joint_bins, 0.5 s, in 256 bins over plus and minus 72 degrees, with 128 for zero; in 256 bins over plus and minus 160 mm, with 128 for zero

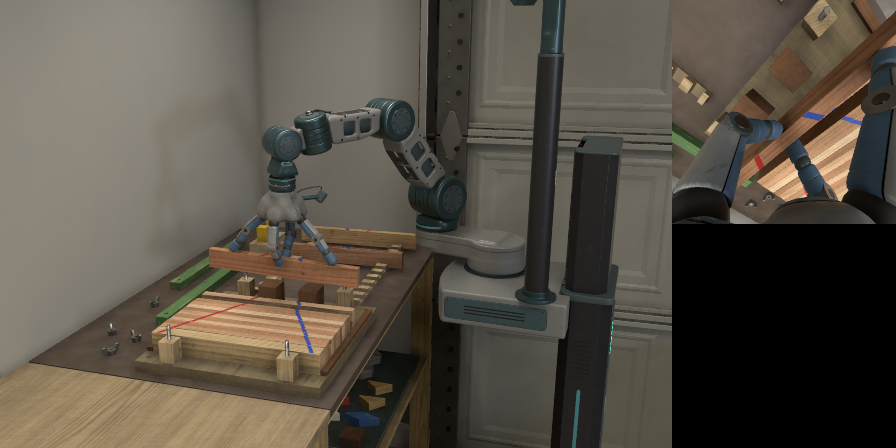R joints 12 -71 30 72 10 76 -45, 476 345 154, 4 -1 -100, -7 100 -1, 11, tips 0 -15 156, 119 0 143, 0 15 156, -119 0 142. Torso joints 583. Base. Camera -253 1741 679, 38 -88 -27, -92 -39 -1

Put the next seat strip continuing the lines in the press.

134 121 140 131 123 112 134 0 128 128 128 128 128 128 128 128 128 128 128 128 128 128 128 128
